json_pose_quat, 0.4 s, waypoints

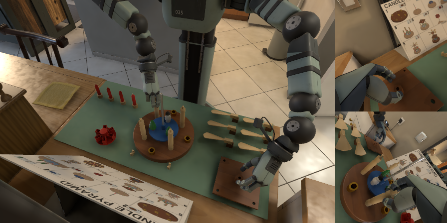R 513 5 116, 11 3 -99, 86 49 11, 7, tips 12 29 104, 20 50 105, 5 46 105, -9 37 47. L 660 348 68, -1 -45 -89, -100 1 0, 33, tips 12 -16 104, 20 -62 105, 5 -62 106, -8 -34 55. Base. Camera 968 244 646, -61 -25 -75, -36 93 -2
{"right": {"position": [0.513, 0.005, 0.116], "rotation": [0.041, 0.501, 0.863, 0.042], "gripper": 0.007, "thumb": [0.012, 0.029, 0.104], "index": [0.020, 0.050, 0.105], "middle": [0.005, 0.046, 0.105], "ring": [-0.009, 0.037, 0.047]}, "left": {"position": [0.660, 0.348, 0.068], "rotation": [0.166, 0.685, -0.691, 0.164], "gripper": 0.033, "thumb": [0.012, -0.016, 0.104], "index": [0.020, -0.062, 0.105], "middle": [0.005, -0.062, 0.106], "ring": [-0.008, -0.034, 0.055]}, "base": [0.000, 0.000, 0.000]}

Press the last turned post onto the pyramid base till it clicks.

{"right": {"position": [0.512, 0.005, 0.118], "rotation": [0.041, 0.501, 0.863, 0.044], "gripper": 0.000, "thumb": [0.012, 0.030, 0.104], "index": [0.020, 0.049, 0.105], "middle": [0.005, 0.045, 0.105]}, "left": {"position": [0.660, 0.349, 0.056], "gripper": 0.031, "thumb": [0.012, -0.018, 0.104], "middle": [0.005, -0.060, 0.106]}}
